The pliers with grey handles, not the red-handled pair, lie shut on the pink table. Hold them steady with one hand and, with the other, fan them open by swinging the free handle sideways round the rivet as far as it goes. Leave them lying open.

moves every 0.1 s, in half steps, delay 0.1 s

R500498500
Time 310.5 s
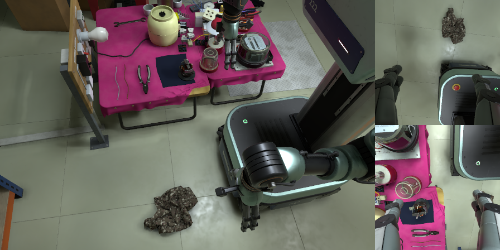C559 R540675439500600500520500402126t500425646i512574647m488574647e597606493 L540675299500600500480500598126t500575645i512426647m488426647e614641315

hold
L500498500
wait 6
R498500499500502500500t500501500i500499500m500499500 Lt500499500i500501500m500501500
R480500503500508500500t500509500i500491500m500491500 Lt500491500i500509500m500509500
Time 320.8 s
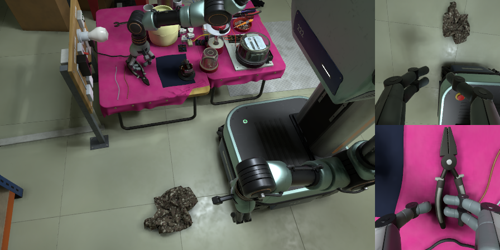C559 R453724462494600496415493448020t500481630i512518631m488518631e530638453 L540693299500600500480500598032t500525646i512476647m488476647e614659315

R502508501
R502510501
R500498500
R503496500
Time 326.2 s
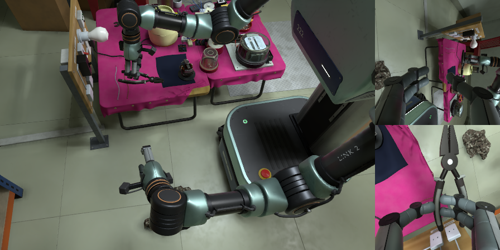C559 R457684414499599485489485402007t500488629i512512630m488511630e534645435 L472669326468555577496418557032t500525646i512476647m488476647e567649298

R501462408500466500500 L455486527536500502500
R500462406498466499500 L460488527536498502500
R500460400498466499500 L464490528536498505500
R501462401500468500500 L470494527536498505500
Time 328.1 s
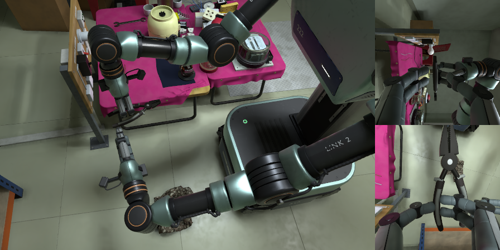C559 R457668365506599486541485410007t500488629i512511631m488511630e526631398 L457665339466500594504400501032t500525646i512476647m488476647e551639301

hold
hold
L497498520501498498500t500499500i500501500m500501500
L491500538501498496500t500497500i500503500m500503500
L489502544501498496500t500495498i500504499m500504499
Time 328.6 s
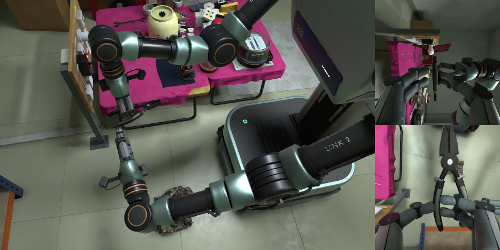C559 R457668365506599486541485410007t500488629i512511631m488511630e526631398 L457665342465500594503400501031t500525646i512477647m488477647e551639303

L490502537500496497500t500497500i500503500m500503500
L494500528t500497499i500502499m500502499
L498498516501498498500t500491497i500507498m500507498
L500498507t500498500i500501500m500501500
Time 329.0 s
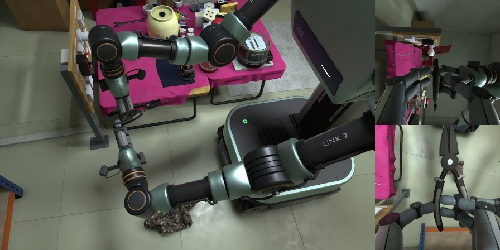C559 R457668365506599486541485410007t500488629i512511631m488511630e526631398 L454666349463500593501400501022t500520645i512480646m488480646e550639306

Lt500493498i500506499m500506499
Lt500501501i500500501m500500501
Lt500495499i500505499m500505499
Lt500500502i500502501m500502501
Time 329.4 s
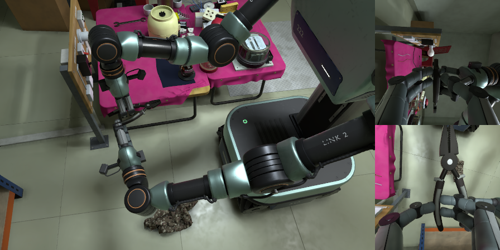C559 R457668365506599486541485410007t500488629i512511630m488511630e526631398 L454666349463500593500400500013t500515644i512484646m488484646e550639306

R502496501501498498500 Lt500499502i500503501m500503501
Lt500501500i500499500m500499500
R500496500500500500500 Lt500494497i500505498m500505498
Lt500487493i500510495m500510495
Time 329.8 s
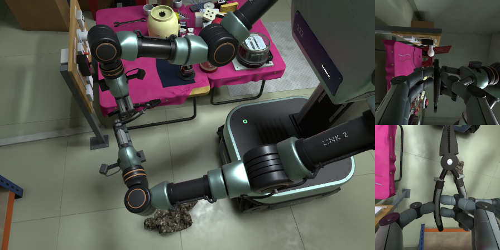C559 R457668365507599487542485410007t500488629i512511630m488511630e526630398 L454666349463500593500400500011t500514645i512486646m488486646e550639306

Lt500485493i500512495m500512495
Li500512496m500512496
Li500512496m500512496
hold
Lt500486494m500512495
R503498500 L503496500
L507496498500494500500
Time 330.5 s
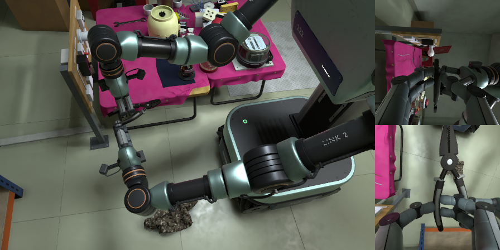C559 R457668365507599486542485410007t500488629i512511631m488511630e526630398 L454666349463500593500400500007t500511643i512487646m488487646e550639306

L513496492499486502500
L520496487499478502500
R502496501 L524496485500472503500
L526496485500470503500
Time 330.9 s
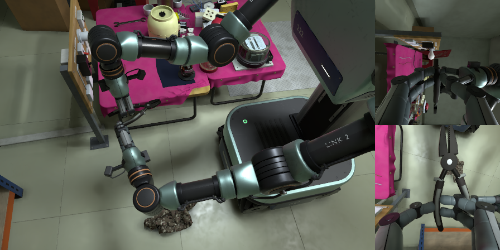C559 R457668365507599486542485410007t500488629i512511631m488511630e526630398 L457666347453501588500400501007t500511644i512487646m488487646e563649309

Rt500515491i500484489m500487492 L525496486500470503500
L527496488500470503500
L528496489500470503500
L524496491500474503500
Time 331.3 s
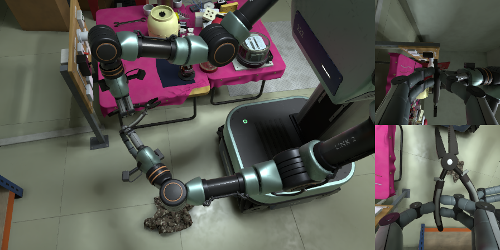C559 R457668365507599486542485410007t500487629i512511631m488511630e526630398 L462666344435500576502400502007t500511644i512487646m488487646e579656314

L520496493502478501500
L518498496500482500500
L515498496499486502500
L511498498500490503500
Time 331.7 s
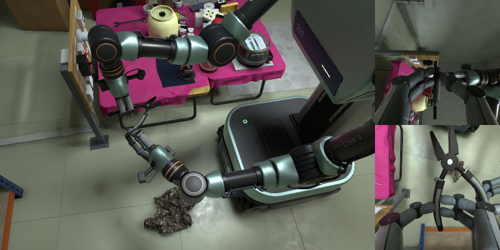C559 R457668365507599486542485410007t500488629i512511631m488511630e526630398 L465665342424500565502400502007t500511644i512487646m488487646e588658319

L508496499502492501500
hold
Lt500485493i500513495m500513495
hold
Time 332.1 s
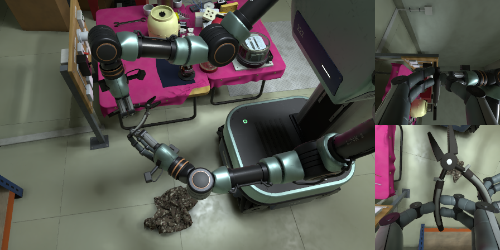C559 R457668365507599486542485410007t500488629i512511631m488511630e526630398 L466665342421499561502400502008t500512644i512487646m488487646e591658321

hold
Lt500492497i500507498m500507498
Lt500500499i500500499m500501500
Lt500501500i500499500m500499500
Lt500502500i500497500m500497500
Lt500503500i500496500m500496499
Lt500506500i500495500m500495500
Lt500506501i500495500m500495500
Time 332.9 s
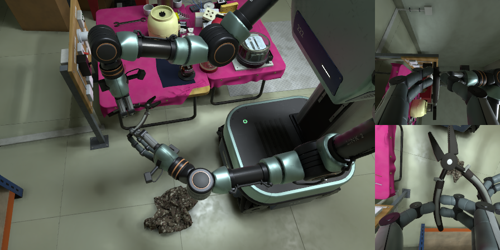C559 R457668365507599486542485410007t500488629i512511631m488511630e526630398 L467665342421499561503400502016t500516644i512483646m488483646e591658321

Lt500505501
Lt500504501
hold
R502498507500502500500 L509498494t500503500i500498500m500498500
R502502517500506500500 L522498484i500498500
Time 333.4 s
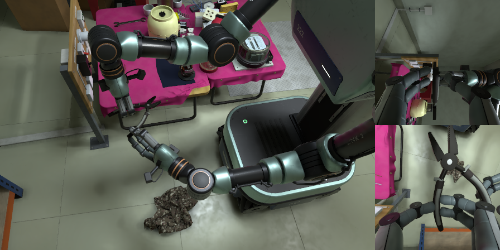C559 R457668365507599486542485410007t500488629i512511631m488511630e526631398 L467665342421499561502400502025t500522645i512479646m488479646e591658320

R504508535500514500500 L539498471t500504500i500496500m500496500
R505514554500522500500 L551498461i500496500
R507520568501528498500 L557498457t500505500i500495500m500495500
R507526580503534500500 L558498456
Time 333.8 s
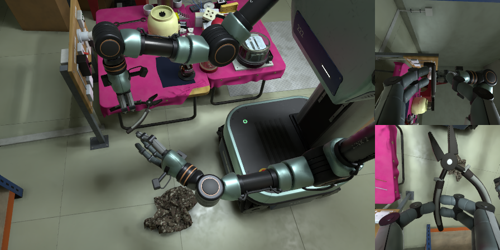C559 R457670372505599486533485407007t500488629i512511631m488511630e528634402 L474665336421499561502400502032t500525645i512476646m488476646e597659316

R507530588503538500500 L551498461
R507530588502538501500 L541498471
R507530585502538501500 L526498482
R508530583501538498500
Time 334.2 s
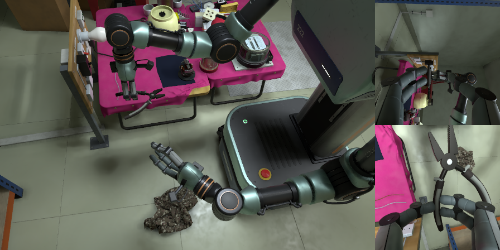C559 R458677389502599487508487401007t500488629i512511631m488511630e532642414 L484665328421499562502400502039t500529645i512473646m488472646e608659308

R507530578501538498500
R507530578501538498500
R507532575502538501500
R506530572502538501500i500484488m500486491
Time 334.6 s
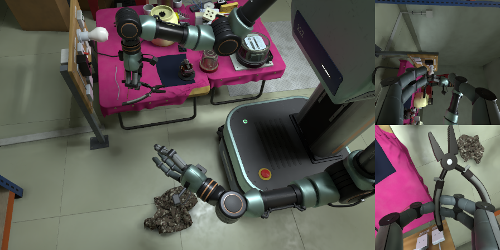C559 R460685408498599488477488404007t500488629i512511631m488511630e537647431 L485665327421499562502400502039t500529645i512472646m488472646e609659307

R506530569500538500500
R506532569500538500500
R507534565500538500500
R506532562500538500500
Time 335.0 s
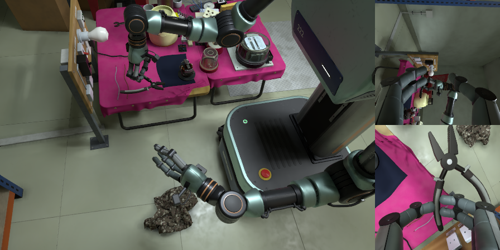C559 R461692422495599490451488413007t500488629i512511631m488511630e542649442 L485665327421499562502400502039t500529645i512472646m488472646e609659307

R506532559500538500500
R506534559500538500500
R505532556500538500500
R505532554500538500500
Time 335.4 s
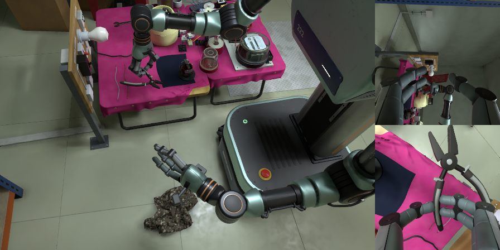C559 R462700435493599492429489430007t500488629i512511631m488511630e545648451 L485665327421499562502400502039t500529645i512472646m488472646e609659307

R505532551500538500500
R505534546500538500500
R504534545502538501500
R505534544502540501500
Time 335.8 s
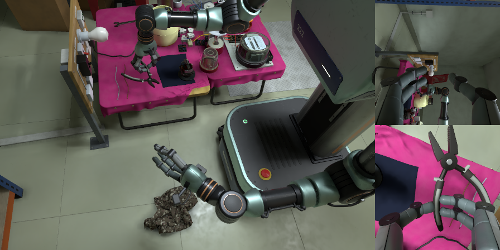C559 R463708445491599494413489453007t500488629i512511631m488511630e547648456 L485665327421499562502400502039t500529645i512472646m488472646e609659307

R505532541499538502500
R506534539499538502500
R503530532500534500500
R502524527502528501500
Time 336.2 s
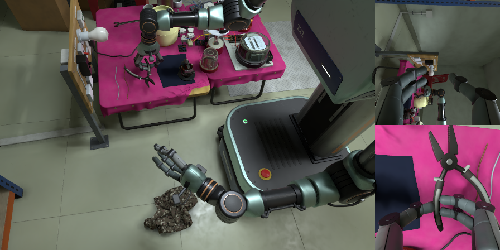C559 R463716454490599497403489478007t500488629i512511631m488511630e548647458 L485665327421499562502400502039t500529645i512472646m488472646e609659307

R500522517502520501500
R504524508
R503524502
R506520502500500497500
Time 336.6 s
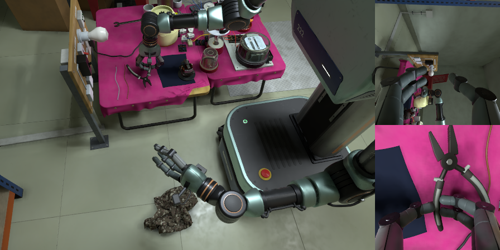C559 R464721457490599499401490490007t500488629i512511631m488511630e548647458 L485665327421499561502400502039t500529645i512472646m488472646e609659307

R506514502
R506510502501500496500
R506506502
hold
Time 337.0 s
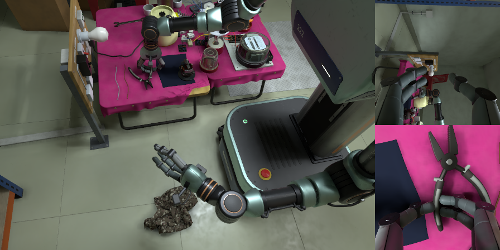C559 R465725458492600499401492490007t500487629i512511631m488511630e546647456 L485665327421499561502400502039t500529645i512472646m488472646e609659307

hold
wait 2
L501500498
hold
hold
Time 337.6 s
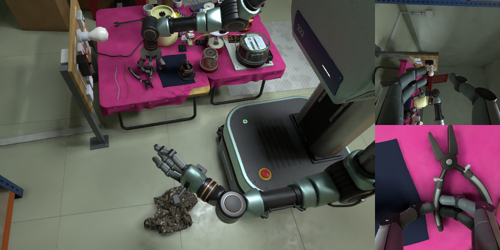C559 R465725458492600499401492490007t500487629i512511630m488511630e546647456 L485666327421499561502400502039t500529645i512472646m488472646e609659307

hold
R500496500
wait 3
R500498500t500509495i500489493m500492495
Rt500502499i500498499m500498499
Rt500499500i500501500m500501500
Rt500497500i500503500m500503500
Rt500496500i500504500m500504500
Rt500494500i500506500m500506500
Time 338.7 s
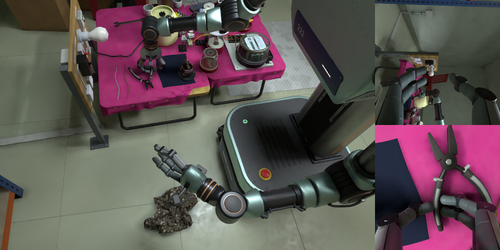C559 R465725458492600499401492490013t500484629i512514631m488514630e546647457 L485666327421499561502400502039t500529645i512472646m488472646e609659307

Rt500496500
hold
Ri500501500
hold
R501492498m500501500
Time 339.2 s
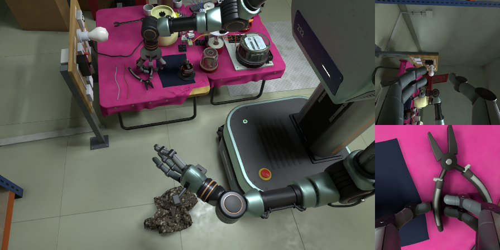C559 R465725458492600499401492490021t500480629i512518631m488518630e546647456 L485666327421499561502400502039t500529645i512472646m488472646e609659307

R501482498
R503466500501500498500t500497500i500504500m500504500
R511444498
R521428496t500494500i500506500m500505500
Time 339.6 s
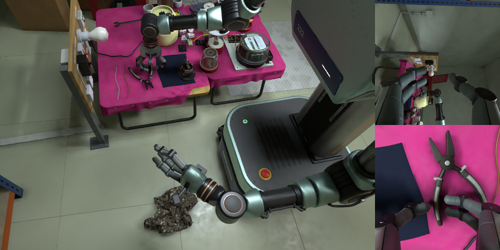C559 R466719458493600499401493490026t500478629i512521631m488521630e548647459 L485666327421499562502400502039t500529645i512472646m488472646e609659307

R535424493m500504500
R541432488t500495500i500505500m500505500
R540448490t500496500i500504500m500504500
R530466493m500503500
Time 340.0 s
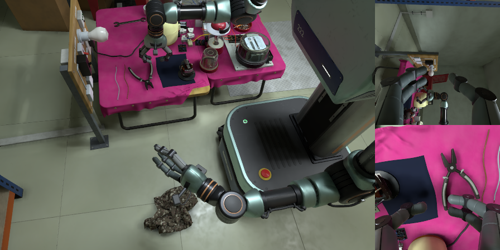C559 R473705456493600500401493490037t500472629i512527631m488526631e556646467 L485666327421499562503400502039t500529645i512472646m488472646e609659307

R516482495
hold
hold
hold
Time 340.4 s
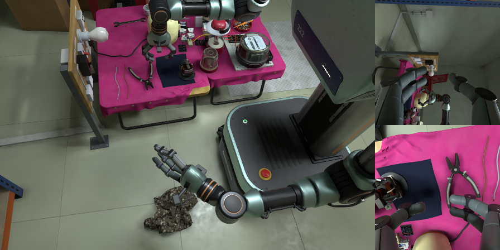C559 R475703455493600499401493490040t500471629i512528631m488528631e558646468 L485666327421499562502400502039t500529645i512472646m488472646e609659307

hold
hold
L501498498
hold
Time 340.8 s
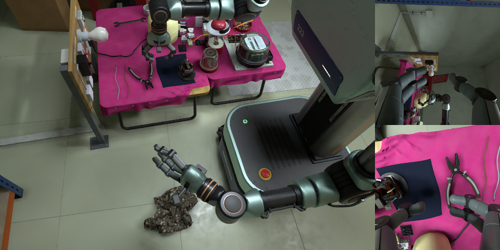C559 R475703455493600499401493490040t500471629i512528631m488528631e557646468 L485666327421499562502400502039t500529645i512472646m488472646e609659307

hold
hold
R500498500
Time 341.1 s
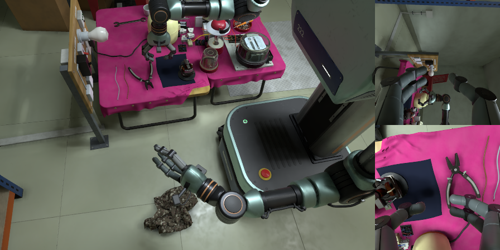C559 R475703455493600499401493490040t500471629i512528631m488528631e557646468 L485666327421499561502400502039t500529645i512472646m488472646e609659307

done
